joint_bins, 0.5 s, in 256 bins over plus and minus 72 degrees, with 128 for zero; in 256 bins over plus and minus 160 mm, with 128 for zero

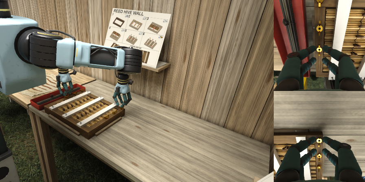R joints 80 35 -107 82 -96 67 -41, 510 -175 87, 0 0 -100, 2 -100 0, 15, tips 19 -15 131, 19 15 131, -19 15 131, -19 -15 131. L joints 74 51 -105 116 -113 71 -19, 375 176 87, 0 0 -100, 2 -100 0, 15, tips 19 15 131, 19 -16 131, -19 -16 131, -19 15 131. Torso joints 814. Base. Camera -219 -768 633, 74 50 -44, 59 -81 7

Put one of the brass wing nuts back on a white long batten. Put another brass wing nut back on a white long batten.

126 125 125 123 129 124 136 34 128 128 128 128 128 128 128 128 128 128 128 128 125 126 127 124 126 125 129 35 128 128 128 128 128 128 128 128 128 128 128 128 128 128 128 128
